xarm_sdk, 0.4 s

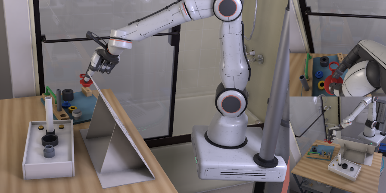R 637 -209 207, 50 0 -86, 1 -100 0, 2, tips 22 47 177, 24 79 179, 9 63 91, -14 60 80, -31 59 73. Base. Camera 402 1439 886, -1 -91 -42, -100 -1 4
arm.set_servo_cartesian([637.1, -209.3, 207.4, 180.0, -30.2, 0.6])
arm.set_gripper_position(12)
arm.move_thumb(21.6, 47.3, 176.5)
arm.move_index(23.8, 78.5, 178.5)
arm.move_middle(9.3, 62.5, 90.7)
arm.move_ring(-14.4, 59.7, 80.4)
arm.move_little(-30.8, 59.1, 73.0)
base.move(0.0, 0.0, 0.0)

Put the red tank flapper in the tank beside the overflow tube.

arm.set_servo_cartesian([679.4, -143.6, 271.8, 180.3, -30.1, -1.0])
arm.set_gripper_position(4)
arm.move_thumb(23.6, 65.9, 170.6)
arm.move_index(25.9, 60.8, 171.8)
arm.move_middle(9.3, 63.6, 89.0)
arm.move_ring(-14.3, 60.9, 79.2)
arm.move_little(-30.4, 59.4, 72.3)
base.move(-0.1, 0.1, 0.0)
